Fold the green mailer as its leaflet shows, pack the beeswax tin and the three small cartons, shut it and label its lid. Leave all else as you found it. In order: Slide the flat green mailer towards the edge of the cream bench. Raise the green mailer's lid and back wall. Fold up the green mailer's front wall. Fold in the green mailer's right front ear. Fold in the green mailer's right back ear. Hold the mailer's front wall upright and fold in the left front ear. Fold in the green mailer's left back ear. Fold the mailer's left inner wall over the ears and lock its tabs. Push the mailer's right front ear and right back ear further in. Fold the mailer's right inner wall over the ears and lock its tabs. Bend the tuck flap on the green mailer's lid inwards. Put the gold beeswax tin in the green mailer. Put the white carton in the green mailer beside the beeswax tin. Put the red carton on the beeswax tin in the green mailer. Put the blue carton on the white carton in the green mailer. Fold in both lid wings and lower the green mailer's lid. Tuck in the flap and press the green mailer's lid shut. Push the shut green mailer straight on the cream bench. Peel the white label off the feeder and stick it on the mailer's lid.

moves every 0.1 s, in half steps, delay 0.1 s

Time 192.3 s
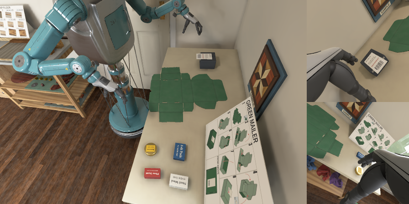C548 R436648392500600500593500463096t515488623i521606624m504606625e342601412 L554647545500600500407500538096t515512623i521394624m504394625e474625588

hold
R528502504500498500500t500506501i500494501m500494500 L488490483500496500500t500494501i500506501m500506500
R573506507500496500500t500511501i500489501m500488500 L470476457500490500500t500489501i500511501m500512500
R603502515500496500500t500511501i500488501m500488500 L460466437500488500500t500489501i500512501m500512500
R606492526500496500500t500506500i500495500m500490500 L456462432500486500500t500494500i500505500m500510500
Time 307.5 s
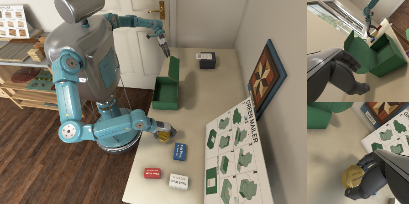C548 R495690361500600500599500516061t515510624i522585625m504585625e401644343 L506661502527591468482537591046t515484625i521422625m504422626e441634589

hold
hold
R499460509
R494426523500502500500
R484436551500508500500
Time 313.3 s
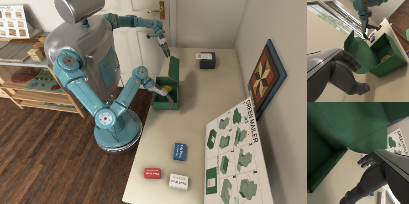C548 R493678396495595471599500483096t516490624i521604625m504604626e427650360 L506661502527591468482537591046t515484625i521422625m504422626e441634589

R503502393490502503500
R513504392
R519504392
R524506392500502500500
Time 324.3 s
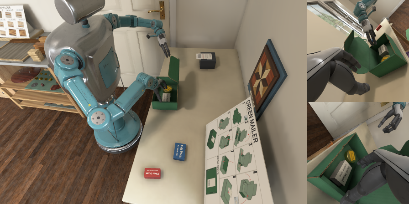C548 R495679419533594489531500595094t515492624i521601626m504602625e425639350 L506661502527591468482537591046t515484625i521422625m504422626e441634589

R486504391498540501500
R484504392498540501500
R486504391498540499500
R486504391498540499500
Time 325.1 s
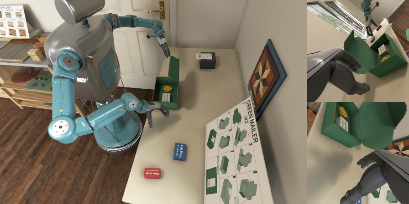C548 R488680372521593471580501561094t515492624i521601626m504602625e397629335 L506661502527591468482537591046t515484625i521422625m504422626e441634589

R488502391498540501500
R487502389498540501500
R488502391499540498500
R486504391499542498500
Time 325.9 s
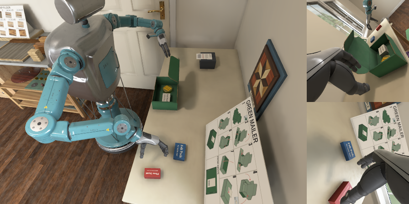C548 R481681325502593463600500505094t515492624i521601626m504602625e387619332 L506661502527591468482537591046t515484625i521422625m504422626e441634589

R491502436500524500500
R497500478
hold
R501500502
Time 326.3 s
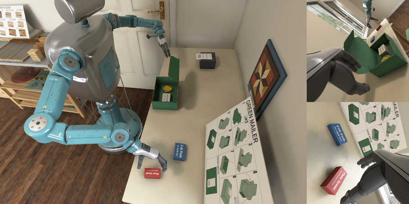C548 R480681317498593463600500494094t515492624i521601626m504602625e387619332 L506661502527591468482537591046t515484625i521422625m504422626e441634589

R500506500
R500534500
R500564500498498501500
R500568500
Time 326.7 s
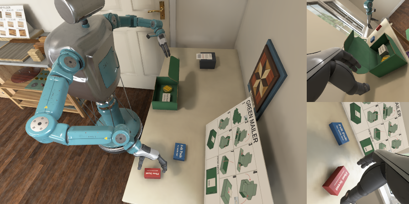C548 R480688317498593463600501495094t515492624i521601626m504602625e388622333 L506661502527591468482537591046t515484625i521422625m504422626e441634589

R498556501
R498546501
R500542500
R500528500
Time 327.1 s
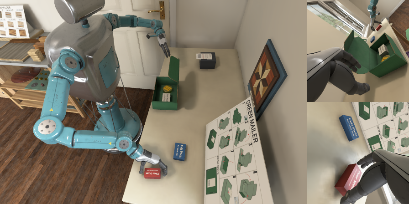C548 R480699317498593462600501495094t515492624i521601626m504602625e389627334 L506661502527591468482537591046t515484625i521422625m504422626e441634589

hold
R500500500
Rt500502500m500497500
Rt500504500i500498500m500495500
Rt500504500
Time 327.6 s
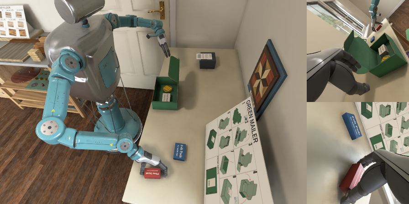C548 R480700317498593462600501495093t515494625i521601626m504600625e390628334 L506661502527591468482537591046t515484625i521422625m504422626e441634589

Rt500504500i500497500m500495500
Rt500504500i500497500m500495500
Rt500504500i500497500m500495500
Rt500504500i500497500m500495500
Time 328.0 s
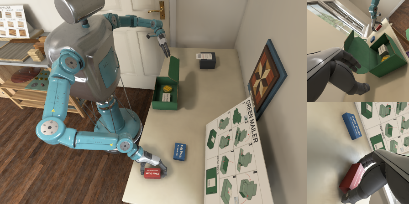C548 R480700317498593462600501495082t515499625i521597626m504594625e390628334 L506661502527591468482537591046t515484625i521422625m504422626e441634589

Rt500504500i500497500m500495500
Rt500504500m500495500
Rt500504500i500497500m500495500
Rt500499500m501500500
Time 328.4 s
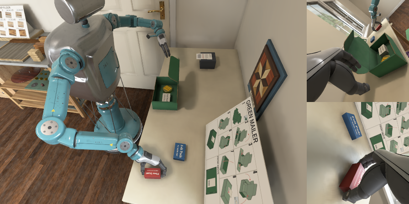C548 R480700317498593462600501495075t516502625i521594626m504590625e390628334 L506661502527591468482537591046t515484625i521422625m504422626e441634589

Ri500498500m500501500
Ri500498500
Ri500498500
Ri500497500
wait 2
Rt500505501m500498500
Rt500516500i500492500m500495499
Rt501526499i500486500m500491499
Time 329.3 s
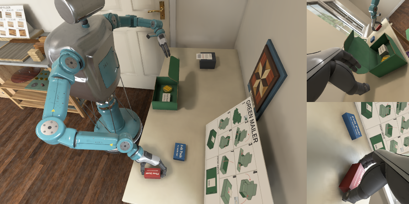C548 R480700317498593462600501495073t516502625i521590626m504590625e390628334 L506661502527591468482537591046t515484625i521422625m504422626e441634589

R500496500t501527498i499484499m500491499
R500478500t501526498i499482499m500489499
R500458500
R500446500
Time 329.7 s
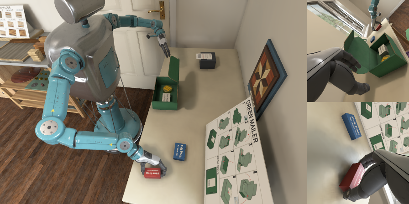C548 R480697317498593462600501495069t516505625i521589626m504589625e389626334 L506661502527591468482537591046t515484625i521422625m504422626e441634589

R500450500
R500468500
R500488500
hold
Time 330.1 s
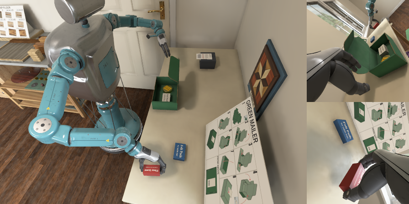C548 R480689317498593462600501495069t516504625i521589626m504589625e388623333 L506661502527591468482537591046t515484625i521422625m504422626e441634589

hold
R501460510500496500500
R504426526500492500500
R507436558500482500500
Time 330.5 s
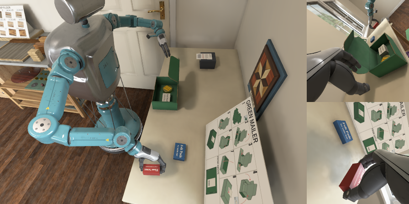C548 R480684318499593462600500497069t516504625i521588626m504589625e386619332 L506661502527591468482537591046t515484625i521422625m504422626e441634589

R513474590502472499500
R515494604502468499500
R514500607500468500500
R514500607500468500500
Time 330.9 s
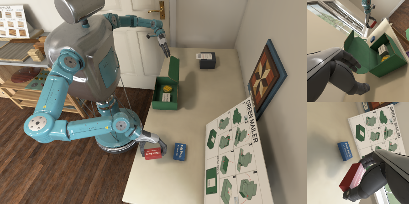C548 R483678337506593463599500517069t516504625i521588626m504589625e388621333 L506661502527591468482537591046t515484625i521422625m504422626e441634589

R516500606501468502500
R516500606501466502500e533522507
R514502607500466500500t499526497i500483499
R514500607502468499500
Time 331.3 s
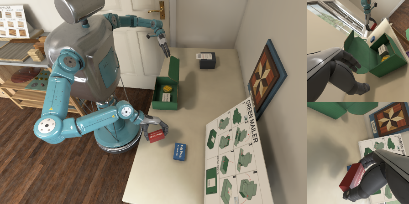C548 R486678360514593465592501540069t516504625i521588626m504589625e395626334 L506661502527591468482537591046t515484625i521422625m504422626e441634589

R514500607502468499500
R515500604500466500500
R515500604500466500500
R516500606502468499500t502527498
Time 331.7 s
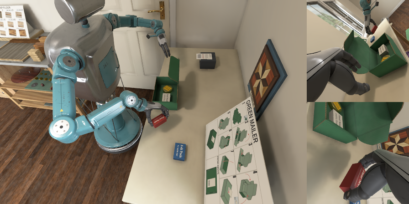C548 R490678382523593470579501561069t514504624i521588626m504589625e405634339 L506661502527591468482537591046t515484625i521422625m504422626e441634589

R514500607502468499500
R515500604500468500500
R515500604500466500500
R515500604500466500500e565516543
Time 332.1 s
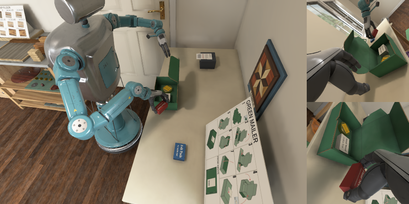C548 R494678405529593476562500578069t515504624i521588626m504589625e418640347 L506661502527591468482537591046t515484625i521422625m504422626e441634589

R515500604500468500500e567512547
R515500604502468499500
R516498606502466499500
R515498604500466500500
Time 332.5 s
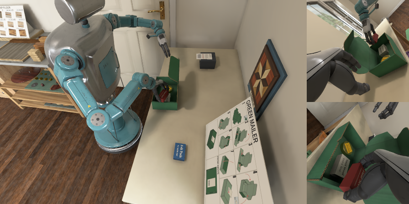C548 R497679428534593484541500591069t515504624i521588626m504589625e432643357 L506661502527591468482537591046t515484625i521422625m504422626e441634589

R515500604500468500500
R515500604502468499500
R513498598502470499500
R509498562500480500500
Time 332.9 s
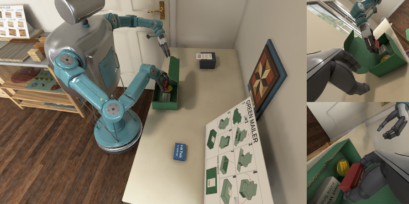C548 R501679450537593493518500598069t515504624i521588626m504589625e444643372 L506661502527591468482537591046t515484625i521422625m504422626e441634589

hold
R500500500
Rt503527498
R502504499
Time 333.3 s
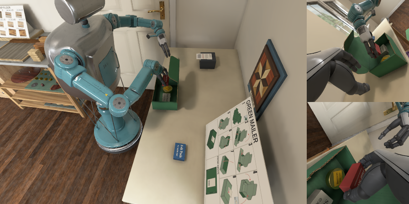C548 R501678455537593495513501599069t515504624i521588626m504589625e445643374 L506661502527591468482537591046t515484625i521422625m504422626e441634589

R506526498
R510550497
R508560500
R504556501
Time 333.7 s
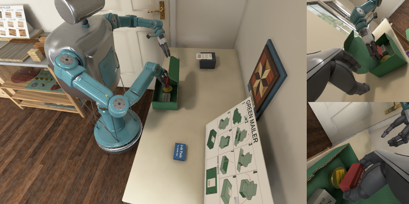C548 R503685455537593495513500599069t516504624i521588626m504588625e443646376 L506661502527591468482537591046t515484625i521422625m504422626e441634589

R500546500
R499532498t500520500i499488500m500493500
R500516500t500507500i500496500m500498500
R499508498t501500500i500501500m500501500
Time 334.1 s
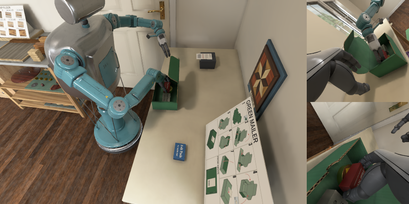C548 R503694455537593495513500599070t516503624i521588626m504588625e442649377 L506661502527591468482537591046t515484625i521422625m504422626e441634589

Rt501499500i500502500m500501500
Rt501498500i500502500m500502500
Rt501497500i500502500m500503500
Rt501494500i500505500m500507500
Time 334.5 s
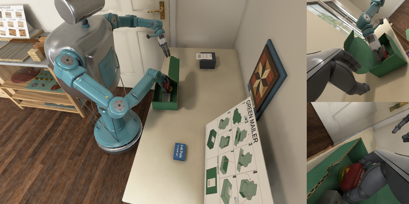C548 R503694455537593495513501599074t515502624i521591626m504590626e442649377 L506661502527591468482537591046t515484625i521422625m504422626e441634589

Rt501491500i500508500m500511499
Rt501490500m500512499
Rm501511499
R499498502t502496499
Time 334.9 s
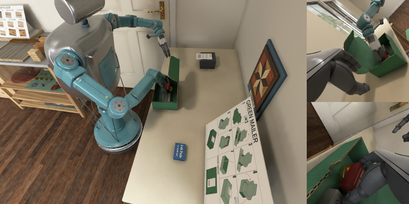C548 R503694455537593495513501599091t514493624i521599626m504598625e442649376 L506661502527591468482537591046t515484625i521422625m504422626e441634589

R497470503
R494438502t502499500
R487424500t500503500
R480430496501504502500t499506501i500498500m500499500
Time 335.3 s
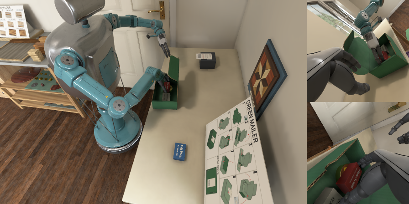C548 R502686455537593495513500599096t516490624i521599625m505604625e443646375 L506661502527591468482537591046t515484625i521422625m504422626e441634589

R481456466506526505500t499507501i500495500m499491501
R487484429511548507500t499506500m499488500
R491500409514560510500i500496500m500495500
R492500406514562510500t500504500i500497500m500495500
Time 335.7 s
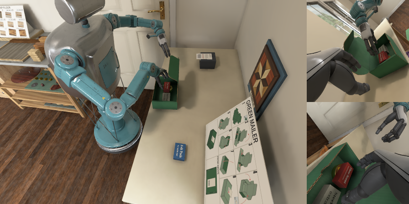C548 R498678445532594492536496593081t515498625i521594626m504595625e436646366 L506661502527591468482537591046t515484625i521422625m504422626e441634589

R493500408514562510500t500501500i500499500m500499500e448506453
R493500408512562511500t500507501i500495500m500495500
R493500408512562511500t500501500i500499500m500499500
R493500408514564510500t500506500i500496500m500498500
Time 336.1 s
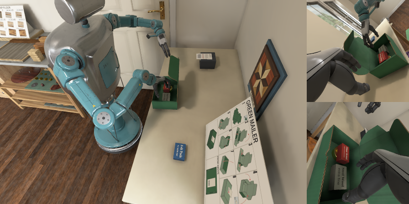C548 R496678425520597489574492567074t515503625i521591626m504592625e425648357 L506661502527591468482537591046t515484625i521422625m504422626e441634589

R493500408513564509500t500498499i500502500m500501500
R492500406511562509500
R492500406512562511500
R494500406512562511500t500499500
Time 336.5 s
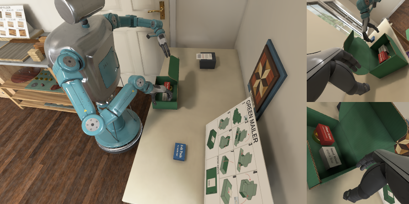C548 R494678406509599493596494526075t515502624i521591626m504592625e416648351 L506661502527591468482537591046t515484625i521422625m504422626e441634589

R499502400511558509500
R508502395511550507500
R523506397506534506500e483476478
R538508398503518503500
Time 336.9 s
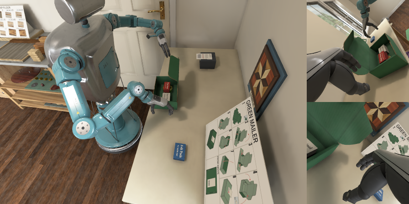C548 R494679384500600500599500486075t515502624i521592626m504592625e411645346 L506661502527591468482537591046t515484625i521422625m504422626e441634589

R547508402500508500500
R550510403
R550508403
R550508403500502500500
